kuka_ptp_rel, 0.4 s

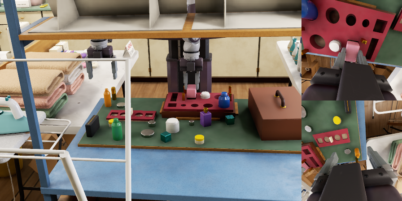R joints 16 38 17 91 0 34 -16, 471 -308 192, 0 0 -100, 0 -100 0, 94. L joints -27 22 55 93 -28 6 55, 356 48 101, 11 0 -99, 1 -100 0, 37. Torso joints 837. Base. Camera 1955 171 750, -90 -17 -40, -16 98 -6

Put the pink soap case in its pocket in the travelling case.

L: PTP_REL {A1 -0.03, A2 1.31, A3 5.94, A4 -6.75, A5 -2.54, A6 -0.43, A7 2.59}
L: GRIP(27.4)
